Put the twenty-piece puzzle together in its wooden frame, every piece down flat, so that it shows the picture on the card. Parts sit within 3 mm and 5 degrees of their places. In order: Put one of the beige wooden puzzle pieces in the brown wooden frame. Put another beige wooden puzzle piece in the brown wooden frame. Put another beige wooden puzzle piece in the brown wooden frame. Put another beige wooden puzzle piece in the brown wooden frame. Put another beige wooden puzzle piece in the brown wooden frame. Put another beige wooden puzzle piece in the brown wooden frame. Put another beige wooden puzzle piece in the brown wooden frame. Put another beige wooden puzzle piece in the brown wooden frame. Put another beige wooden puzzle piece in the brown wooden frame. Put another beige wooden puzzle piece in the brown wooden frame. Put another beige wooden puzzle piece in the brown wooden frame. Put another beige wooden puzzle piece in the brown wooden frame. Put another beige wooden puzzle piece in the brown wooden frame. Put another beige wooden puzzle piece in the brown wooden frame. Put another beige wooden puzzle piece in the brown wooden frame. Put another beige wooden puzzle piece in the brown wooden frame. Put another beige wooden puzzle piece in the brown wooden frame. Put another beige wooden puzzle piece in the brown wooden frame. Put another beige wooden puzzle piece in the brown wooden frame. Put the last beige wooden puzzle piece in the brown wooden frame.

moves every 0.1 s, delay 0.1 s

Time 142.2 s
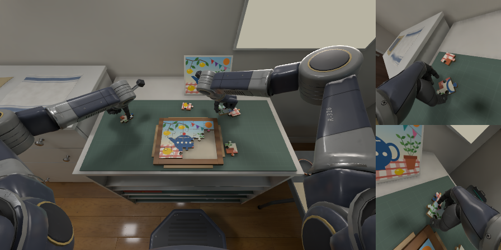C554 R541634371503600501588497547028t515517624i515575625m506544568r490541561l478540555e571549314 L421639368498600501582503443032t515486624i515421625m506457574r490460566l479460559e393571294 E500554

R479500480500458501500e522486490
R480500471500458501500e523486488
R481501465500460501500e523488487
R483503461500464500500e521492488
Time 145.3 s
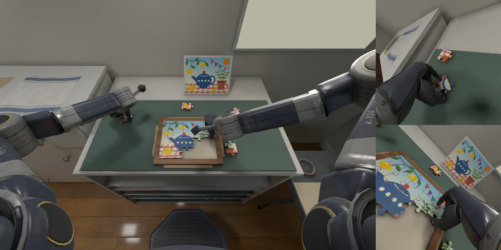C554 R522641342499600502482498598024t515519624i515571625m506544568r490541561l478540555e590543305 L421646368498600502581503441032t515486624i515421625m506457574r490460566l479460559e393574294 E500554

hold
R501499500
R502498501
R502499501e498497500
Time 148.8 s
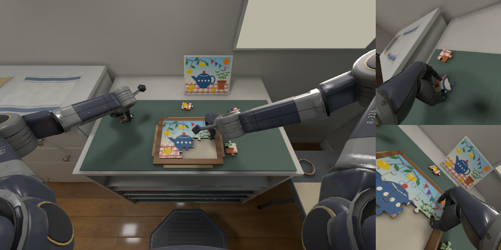C554 R523640342499600503482497598033t515514624i515581626m506543574r490540566l479539559e590542305 L421645368498600502581503441027t515483624i515425625m506457569r490460561l478460556e393574294 E500554

R499492500i499500500 L501485499
R492489505i500498500 L502481498500503500500
R482489512 L505480496500506500500
R468490526500499500500e469495515 L510483494500513500500e492488495
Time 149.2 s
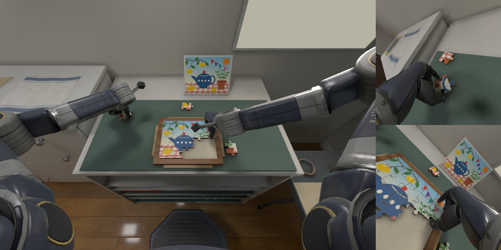C554 R521638343499600502482498598033t515514624i515581626m506543574r490540566l479539559e589540305 L421640368498600502580503440027t515483624i515425625m506457569r490460561l478460556e392572293 E500554

R456493539500498500500e457499519 L517488492500521500500e491487492
R455495549500497500500e457507518 L523492490500530500500e488491487
R465497553500497500500e465512514 L529496487500537500500e486493484
R495498548501497500500 L533497485500540500500e487491484
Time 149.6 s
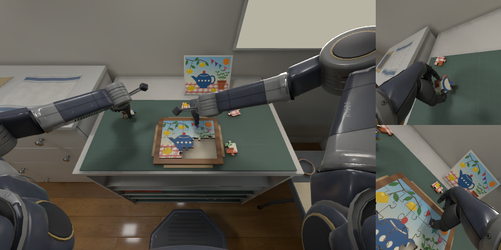C554 R505635360500600502480498598033t515514624i515580626m506543574r490540566l479539559e573540312 L429635365498600502557503418027t515483624i515425625m506457569r490460561l478460556e388567289 E500554

R529499538501496501500e519516498 L534498485500541499500e489491485
R564501525501497501500 L535498485500542499500e492489489
R585503513501497500500 L536499485500542500500e496483496
R586504504 L534499485500540500500
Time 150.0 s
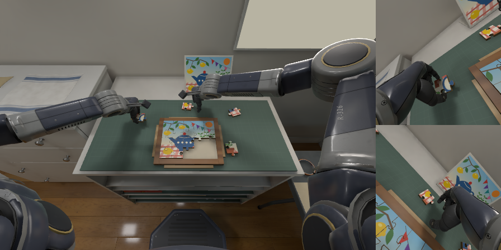C554 R515635377500600502475498597033t515514624i515580626m506543574r490540566l479539559e579544311 L443634359500600502497502400027t515483624i515425625m506457569r490460561l478460556e383562283 E500554

R578505498500498501500 L531500486500539499500
R561505496e535506477 L528500488500536499500
R543505496e522505484 L525499489500532499500
R532505496500499499500e516507488 L525499490500531499500e504519507
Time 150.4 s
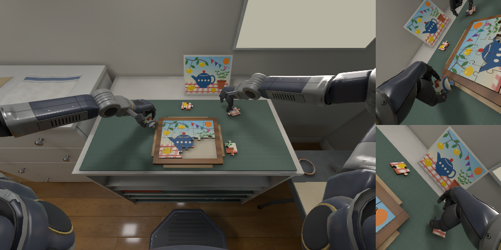C554 R548636378498600502472498596033t515514624i515580626m506543574r490540566l479539559e598545300 L456634353501600502442502419027t515483624i515425625m506457569r490460561l478460556e384553285 E500554

R523504497 L528500488500535499500e504542505
R515503497 L531500486500539499500e511546510
R508502498 L532499486500541500500e520532520
R503501499 L532499486500542500500e527520527
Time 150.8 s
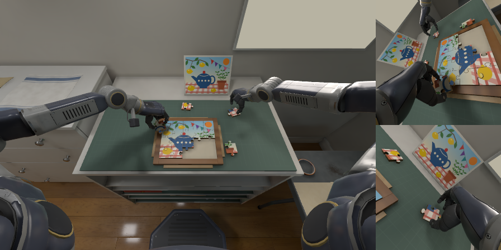C554 R559639377499600502471498596033t515514624i515580626m506543574r490540566l479539559e604548295 L469634348502600501408503460027t515483624i515425625m506457569r490460561l478460556e387567288 E500554

L533500485500543500500e533515530
L533500485500542500500e539510532
R500500498 L533499485500542500500e545505533
L533499485500542500500e550502531
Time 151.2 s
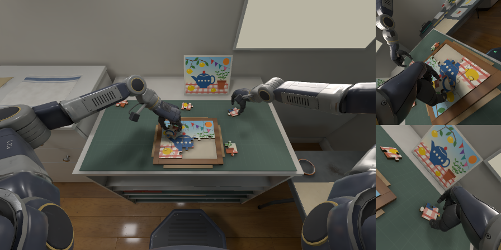C554 R560639377499600502471498596033t515514624i515580626m506543574r490540566l479539559e604548294 L484634341502600499403502524027t515483624i515425625m506457569r490460561l478460556e401573301 E500554

L533500485500541500500e554498528
L532500486501541500500e558497524
L531501487501539500500e560496519
L528502487500535500500e559493514
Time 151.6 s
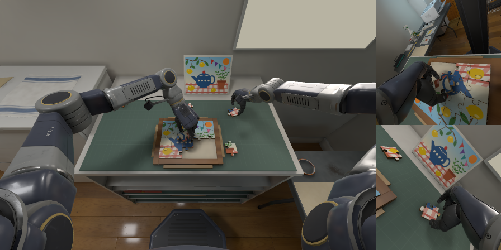C554 R560639377499600502471498596033t515514624i515580626m506543574r490540566l479539559e604548294 L497634336502600498431503572027t515483624i515425625m506457569r490460561l478460556e424573313 E500554

L523504489500529500500e552495508
L517505491500523500500e542498503
L511506493500517500500
L507506495501511500500
